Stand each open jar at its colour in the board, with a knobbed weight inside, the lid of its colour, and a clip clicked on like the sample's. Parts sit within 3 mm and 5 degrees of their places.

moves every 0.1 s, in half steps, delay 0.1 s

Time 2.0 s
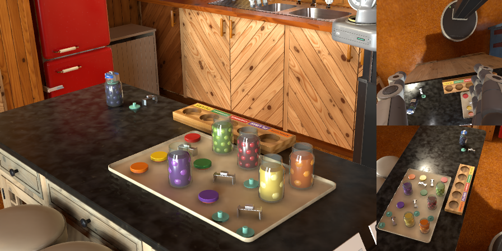C522 R554599827500600500548500412153t500408676i530590678m500590678r470590678e648503816

hold
B500500504
B500500516
B500500532
R501500497 B500500546
R500500496 B500500556
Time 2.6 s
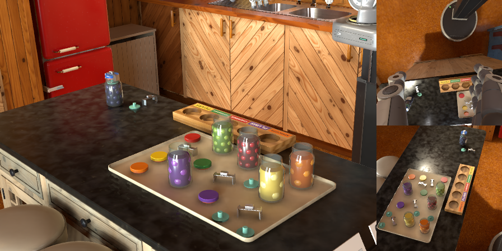C522 R553599819500600500553500415153t500408676i530590678m500590678r470590678e648503814

B500500564
B500500569
B500500570
B500500567
B500500560
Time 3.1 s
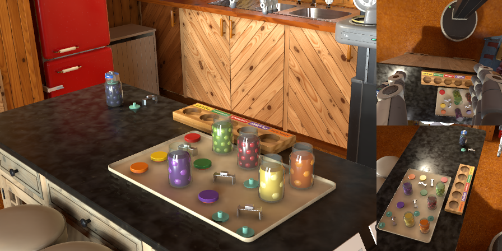C522 R556599786500600500573500431153t500408676i530590678m500590678r470590678e648503806

B500500549
B500500536
B500500522
R499500503 B501500508
B508500500
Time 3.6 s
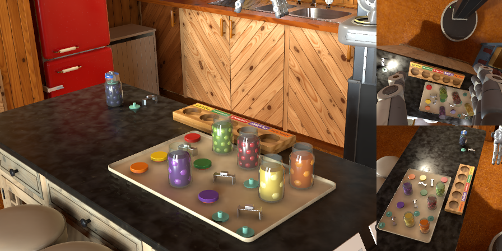C522 R561599767500600500582500443153t500408676i530590678m500590678r470590678e650503800

B520500499
B532500499
R496502493 B543500499
B552500500
B558500500
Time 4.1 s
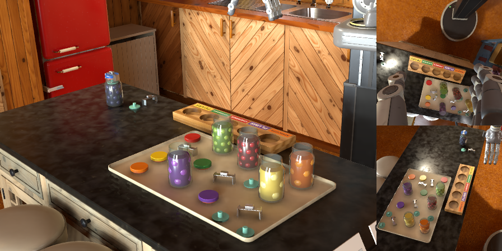C522 R552599755500600500582500443153t500408676i530590678m500590678r470590678e643502789

B561500500
B563500500
B562500500
B559500500
B553500500
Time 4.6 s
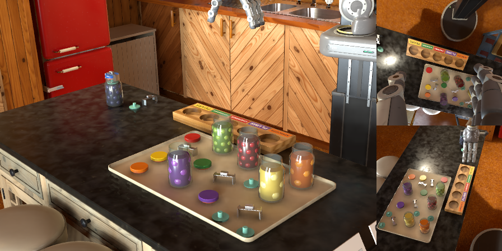C522 R532599727500600500582500443153t500408676i530590678m500590678r470590678e623503762

B544500500
B533500500
B522500500
B510500500
hold
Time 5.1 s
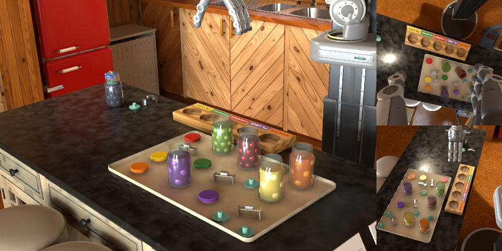C522 R521599711500600500582500443153t500408676i530590678m500590678r470590678e611503744

hold
hold
hold
hold
hold
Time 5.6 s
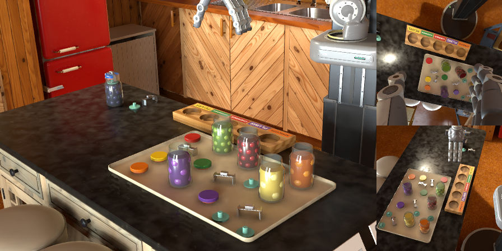C522 R521599711500600500582500443153t500408676i530590678m500590678r470590678e610503743

R501492495t500502500i500498500m500498500r500498500
R504488484t500511500i500489500m500489500r500489500
R512504458500502500500t500512500i500488500m500488500r500488500
R518524433t500511499i500489499m500489499r500489499
R521540418500506500500t500508499i500490499m500490499r500490499
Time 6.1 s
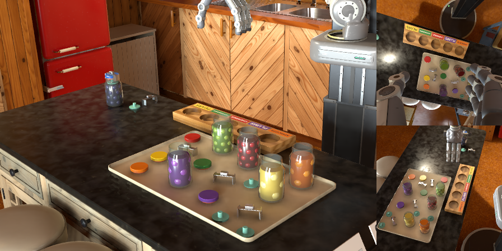C522 R523599705500600500581500442138t500418677i530579679m500579679r470579679e610503743

R521550411500510500500t500507500i500496500m500496500r500496500
R523552410500514500500t500506500i500495500m500495500r500495500
R524550411500516500500t500505502i500494501m500494501r500494501
R524550411498516501500t500498500i500498500m500498500r500498500
R524550411498516501500t500501499
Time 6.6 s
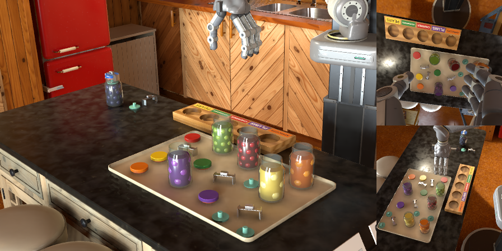C522 R529613681500600501574500432121t500426677i530570678m500570678r470570678e601505738

R524550411498516501500t500511501i500494501m500494501r500494501
R523550410498516501500t500502499i500501500m500501500r500501500
R523552410498516501500t500508500i500496500m500496500r500496500
R523550410498516501500t500496499i500503499m500503499r500503499
R524550411498516501500t500497499
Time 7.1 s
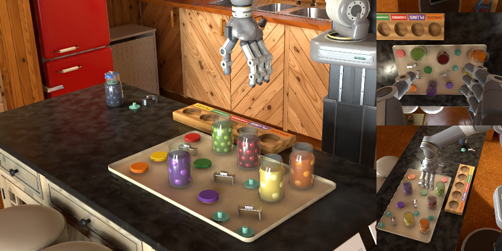C522 R536627656500600501562501422113t500431677i530567679m500567679r470567679e590512727

R524550411498516501500
R524550411498516501500i500502500m500502500r500502500
R522550412498516501500
R524550411497516499500
R523550410498516501500e478550436
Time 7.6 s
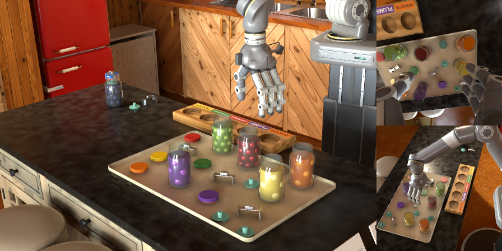C522 R542641631500600501549501413120t500428676i530570678m500570678r470570678e581523709

R521552411498514501500
R522550412498512501500
R523548417498508501500
R519544426498504501500
R510536450
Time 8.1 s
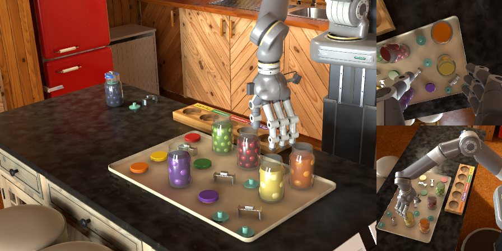C522 R549655607500600501539501408120t500428676i530571678m500571678r470571678e578538690

R505526476
R501514495
hold
hold
hold
hold
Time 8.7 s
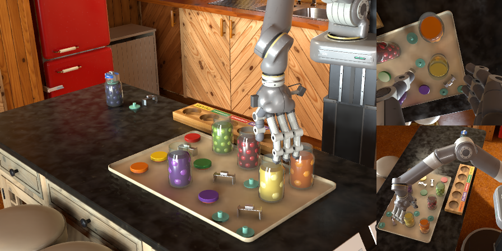C522 R550660602500600500538500408120t500428676i530571678m500571678r470571678e578544684

hold
R500512500t500505500i500496500m500496500r500496500
R498528501t500513500i500488500m500488500r500488500
R498544501i500488500m500488500r500488500
R500556500i500488500m500488500r500488500
R500562500i500488500m500488500r500488500
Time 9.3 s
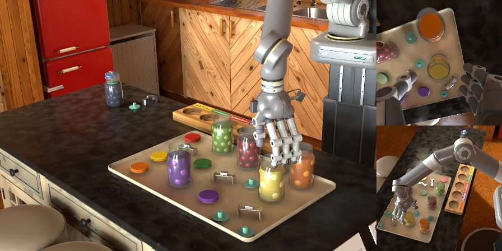C522 R550666602500600500538500408102t500437676i530562678m500562678r470562678e576547683

R500560500t500503500i500488500m500488500r500488500
R500544500t500505500i500488500m500488500r500488500
R500530500t500508500i500488500m500488500r500488500
R500514500t500510500i500488500m500488500r500488500
Rt500510500i500495500m500495500r500495500
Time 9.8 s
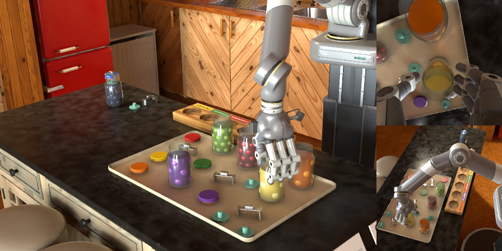C522 R550679602500600500538500408079t500443676i530545678m500545678r470545678e574554679

Rt500512500i500495500m500501500r500495500
Rt500506499m500496499
R500500500t500520497i500489498m500487498r500489498
Rt500531492i500483496m500476495r500483496
Rt500536490i500482495m500474494r500482495
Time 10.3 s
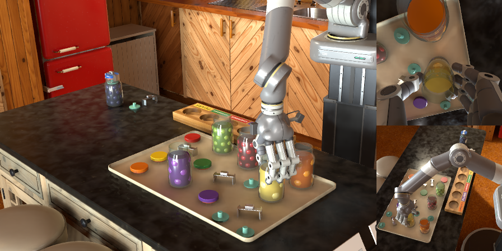C522 R549680602500600500538500408069t500452676i530536678m500543678r470536678e574555679

Rt500539489i500481495m500468493r500482496
hold
Rt500538489
Rr500484496
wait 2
R500484500t500537490i500483496m500470493r500485496
R500464500
R500434500
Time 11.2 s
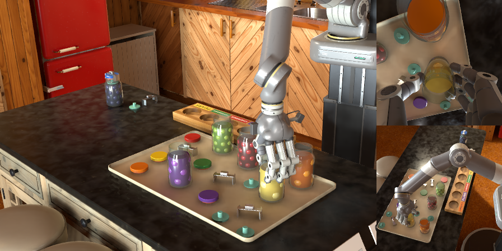C522 R550679602500600500538500408066t500453675i530532677m500543678r470531677e574554680

R499412503
R498410508t500535490
R496422516
R490434527500502500500
R485438537
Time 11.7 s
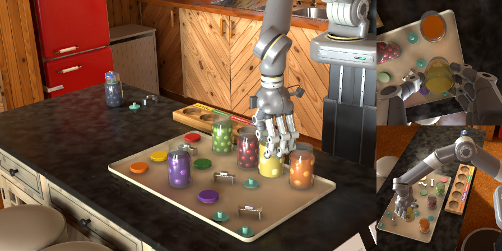C522 R549660604500600500538500408066t500453675i530532678m500543678r470531677e578543685

R482444552500504500500t500535491i500484496m500471494r500486496e498460548
R478450564502508499500e498458555
R474458578502510499500e503456556
R471462585500514500500m500471493e509454558
R470470590500518500500
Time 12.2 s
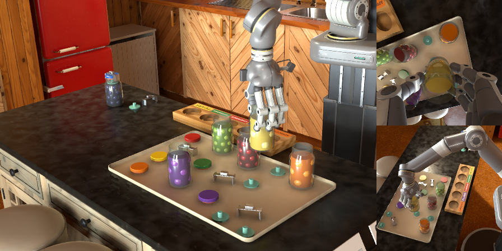C522 R544646619500600500533500406066t500453675i530532678m500543679r470531677e579530699

R467476594502520499500
R466482599502522499500
R464484600502524499500
R465488602502524499500
R466492599500524500500
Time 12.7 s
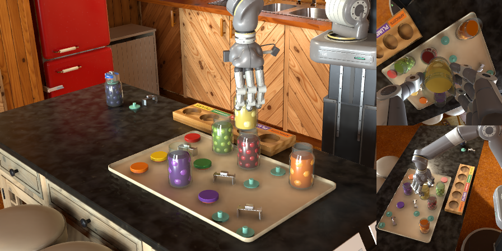C522 R534641645500600500514500401066t500453675i530532678m500543678r470531677e582520715

R466494599500526500500
R464494600502524499500
R465496602502524499500
R465498602502524499500
R466498599502524499500
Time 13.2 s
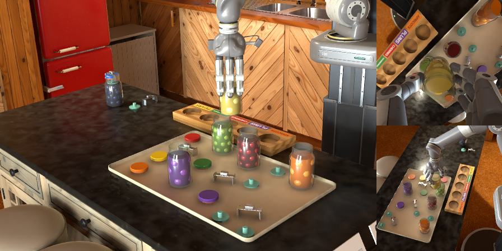C522 R525640673500600499490499400066t500453675i530532678m500543678r470531677e585514727

R466498599503524501500
R466496599501524502500
R465496602500524500500
R465498602502524499500
R464500600502524499500
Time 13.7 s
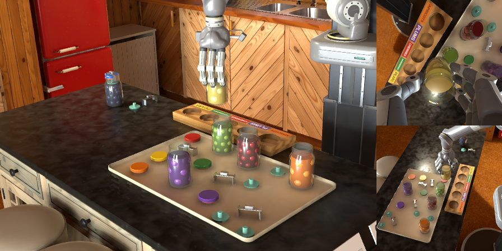C522 R515640701500600500468500405066t500453675i530532678m500543678r470531677e586513736

R466502599501524502500
R467504601501524502500e487506538
R467508601500524500500e480512537
R465512598500524500500
R468518591501520502500
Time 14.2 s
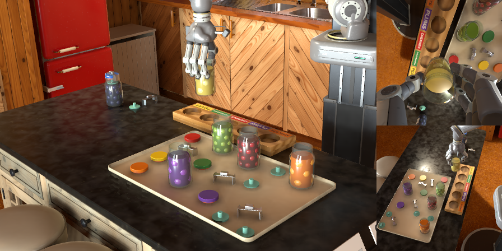C522 R505643729500600500447500415066t500453675i530532678m500543678r470531677e583514746

R470522587501516502500
R474526581502512499500
R476532573502510499500
R480540561501506502500
R484546551501504502500
